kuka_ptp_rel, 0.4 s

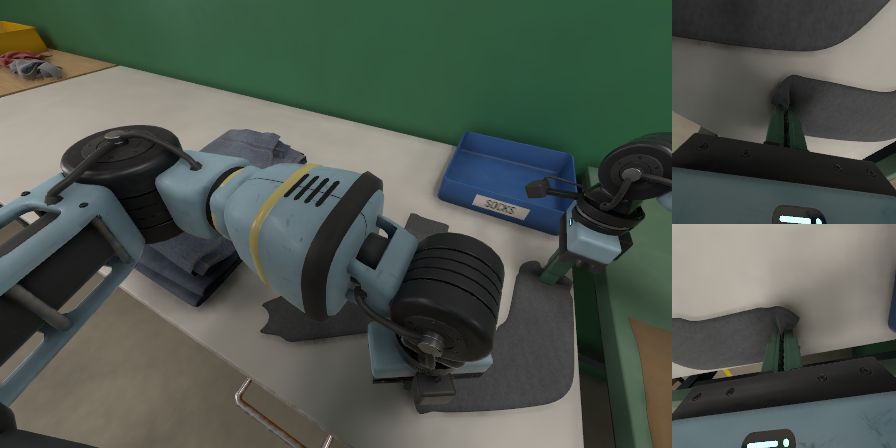R joints 123 50 -93 92 -86 89 -25, 547 -297 834, -7 3 -100, 92 -39 -8, 4. L joints 123 5 -92 114 -93 85 121, 344 -63 834, 2 -7 -100, 21 -98 7, 4. Torso joints 321. Base. Head 10 45. Camera 220 14 1224, 70 12 -71, 17 -98 0

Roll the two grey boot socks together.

R: PTP_REL {A1 1.83, A2 -0.55, A3 1.15, A4 0.31, A5 1.25, A6 2.40, A7 1.02}
R: GRIP(4.7)
L: PTP_REL {A1 1.79, A2 0.71, A3 2.37, A4 0.36, A5 2.62, A6 1.58, A7 -0.43}
L: GRIP(4.7)
